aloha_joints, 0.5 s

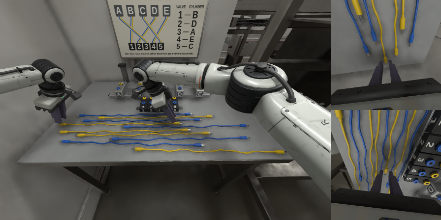R joints 96 -8 -102 54 90 -104 -31, 519 -38 51, 0 -42 -91, 100 1 0, 21. L joints 101 57 -108 82 74 -93 -65, 512 502 51, 0 43 -90, -100 -1 0, 21. Torso joints 307. Base. Head 0 43. Camera 153 0 441, 73 0 -68, 0 -100 0
[1.766, 0.997, -1.883, 1.429, 1.294, -1.625, -1.136, 0.16, 1.672, -0.139, -1.786, 0.939, 1.567, -1.823, -0.543, 0.17, 0.307, 0.000, 0.000, 0.000, 0.000, 0.749]

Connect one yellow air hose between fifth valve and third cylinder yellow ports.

[1.696, 1.007, -1.891, 1.401, 1.266, -1.544, -1.140, 0.16, 1.615, -0.097, -1.807, 0.984, 1.528, -1.772, -0.523, 0.13, 0.307, 0.000, 0.000, 0.000, -0.001, 0.749]
